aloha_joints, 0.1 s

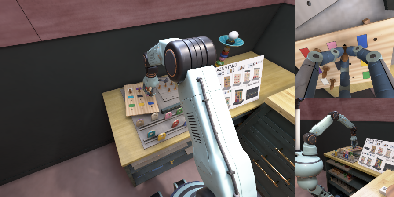R joints 6 41 78 1 53 -129, 576 -61 87, 0 0 -100, -54 84 0, 7, tips 0 -11 147, 10 6 147, -10 6 146. Torso joints 270. Base. Camera 45 180 697, 61 -25 -75, -38 -92 0
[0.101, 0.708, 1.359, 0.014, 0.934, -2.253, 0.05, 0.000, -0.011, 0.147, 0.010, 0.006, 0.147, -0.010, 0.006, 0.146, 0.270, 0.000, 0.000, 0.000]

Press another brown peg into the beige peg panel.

[0.102, 0.710, 1.359, 0.015, 0.933, -2.255, 0.00, 0.000, -0.006, 0.145, 0.005, 0.002, 0.144, -0.006, 0.004, 0.144, 0.270, 0.000, 0.000, 0.000]
